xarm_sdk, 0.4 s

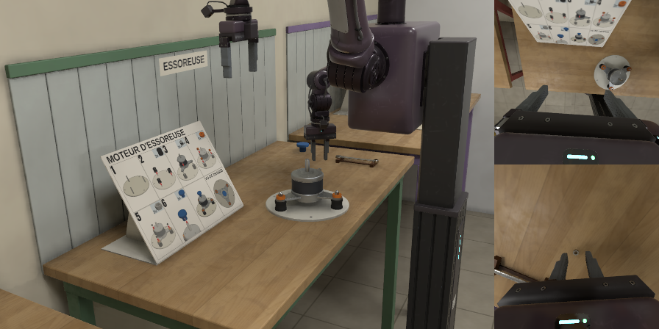R 376 -286 56, 0 0 -100, 80 60 0, 34. L 341 293 453, 0 0 -100, 0 -100 0, 110. Base. Camera -352 1392 619, 50 -81 -31, -85 -52 -3
right.set_servo_cartesian([376.1, -286.3, 56.5, 179.9, -0.2, 126.7])
right.set_gripper_position(259)
left.set_servo_cartesian([341.5, 293.4, 452.7, -180.0, 0.1, 0.0])
left.set_gripper_position(850)
base.move(0.0, 0.0, 0.0)

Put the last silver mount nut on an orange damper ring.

right.set_servo_cartesian([375.0, -296.1, 50.3, 179.9, 0.1, 131.2])
left.set_servo_cartesian([342.7, 294.4, 452.2, -180.0, 0.1, 0.0])
base.move(0.0, 0.1, 0.0)
